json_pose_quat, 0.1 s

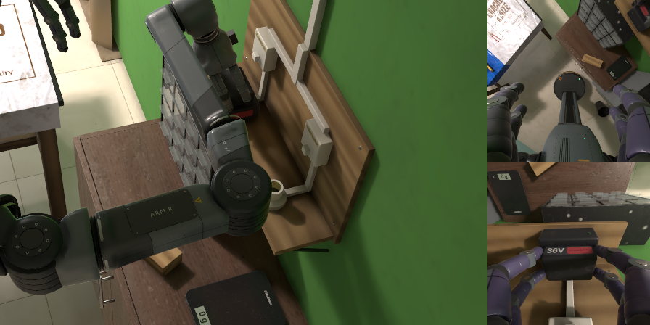R 722 -298 475, 25 -26 -93, 71 71 0, 87, tips 22 -53 176, 22 53 176, -22 53 176, -22 -53 176. L 454 26 724, 0 0 -100, 0 -100 0, 151, tips 22 88 176, 22 -88 176, -22 -88 176, -22 88 176. Camera -441 -710 1748, 60 18 -78, 41 -91 10
{"right": {"position": [0.722, -0.298, 0.475], "rotation": [0.170, 0.376, 0.908, -0.073], "gripper": 0.087, "thumb": [0.022, -0.053, 0.176], "index": [0.022, 0.053, 0.176], "middle": [-0.022, 0.053, 0.176], "ring": [-0.022, -0.053, 0.176]}, "left": {"position": [0.454, 0.026, 0.724], "rotation": [0.000, 1.000, 0.001, -0.001], "gripper": 0.151, "thumb": [0.022, 0.088, 0.176], "index": [0.022, -0.088, 0.176], "middle": [-0.022, -0.088, 0.176], "ring": [-0.022, 0.088, 0.176]}}

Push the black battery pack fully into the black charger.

{"right": {"position": [0.722, -0.297, 0.476], "rotation": [0.169, 0.374, 0.909, -0.072], "gripper": 0.082, "index": [0.022, 0.054, 0.176], "middle": [-0.022, 0.054, 0.176]}, "left": {"position": [0.452, 0.027, 0.725], "rotation": [0.001, 1.000, 0.001, 0.000]}}
